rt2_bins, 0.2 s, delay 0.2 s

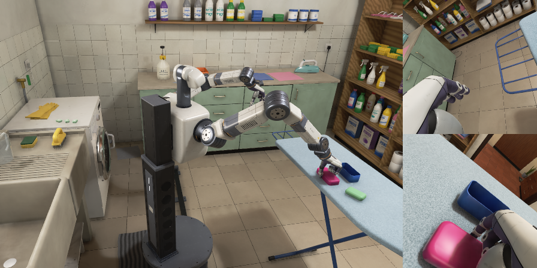R 525 -585 897, 0 0 -100, 89 -45 0, 36, tips 15 11 124, 15 82 125, 6 44 63, -10 42 56, -22 42 51. L 589 -15 1079, 0 0 -100, -100 0 0, 96, tips 15 12 123, 21 -106 124, 4 -106 125, -13 -107 122, -28 -104 102. Base. Camera -719 -1156 1731, 54 71 -46, 80 -60 2

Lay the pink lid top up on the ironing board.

0 128 128 129 128 128 128 144 128 125 128 128 133 128 128 128 128 128 128 128 128 128 128 128 128 128 128 128 128 0 128 128 128 128 128 128 128 128 128 128 128 128 128 128 128 128 128 128
